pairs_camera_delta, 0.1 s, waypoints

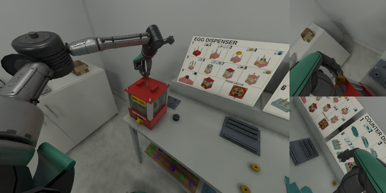R 580 83 199, 4 76 65, 16 -64 75, 96, tips 15 -12 123, 24 106 124, 6 106 126, -10 41 66, -22 39 60. L 3 -126 580, 5 77 63, 54 52 -67, 21, tips 15 -27 124, 23 -62 125, 6 -64 125, -10 -41 65, -21 -39 59. Base. Head 25 34. Camera 1308, -5 -76 -65

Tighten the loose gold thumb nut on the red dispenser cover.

R: position x=-1 y=+0 z=+0 rotation rx=+0.0 ry=+0.0 rz=-0.4 grip=-1 thumb thumb_x=+0 thumb_y=+0 thumb_z=+0 index index_x=+0 index_y=+0 index_z=+0 middle middle_x=+0 middle_y=+0 middle_z=+0 ring ring_x=+0 ring_y=+0 ring_z=-1 little little_x=+0 little_y=+0 little_z=+0 | L: position x=+0 y=+0 z=+0 rotation rx=+0.8 ry=+19.2 rz=+17.1 grip=-18 thumb thumb_x=+1 thumb_y=-13 thumb_z=-3 index index_x=-1 index_y=+6 index_z=-2 middle middle_x=-1 middle_y=+7 middle_z=-3 ring ring_x=+0 ring_y=+0 ring_z=-4 little little_x=+1 little_y=-1 little_z=-4 | base forward=+0 left=+0 turn_left=+0.0 | head pan=-0.1 tilt=+0.0
